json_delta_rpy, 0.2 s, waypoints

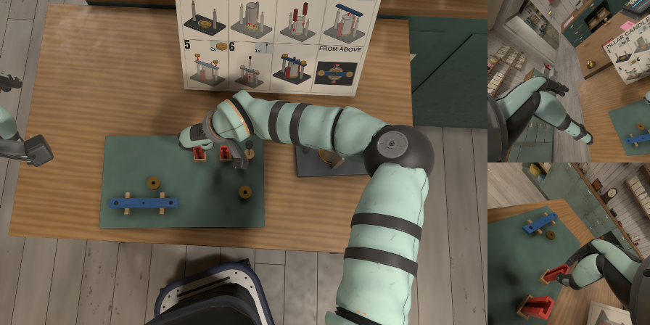R 480 -153 946, 0 0 -100, 32 95 0, 7, tips 13 26 104, 13 53 105, 5 37 59. L 467 30 1350, 0 0 -100, -100 0 0, 81, tips 13 10 103, 18 -89 104, 3 -90 105. Base. Camera 226 -174 1829, 21 -7 -98, -32 -95 0

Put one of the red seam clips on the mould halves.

{"right": {"position": {"x": 0.0, "y": -0.2, "z": 2.8}, "grip": 0.00, "thumb": {"thumb_x": 1.0, "thumb_y": 13.1, "thumb_z": -3.9}, "index": {"index_x": 2.1, "index_y": -13.3, "index_z": -4.2}, "middle": {"middle_x": 0.1, "middle_y": 0.1, "middle_z": -3.9}}, "left": {"position": {"x": -0.4, "y": -0.5, "z": 0.2}, "rotation": {"roll": 0.2, "pitch": 0.0, "yaw": -0.1}}, "base": {"forward": 0.9, "left": 0.0, "turn_left": 0.0}}
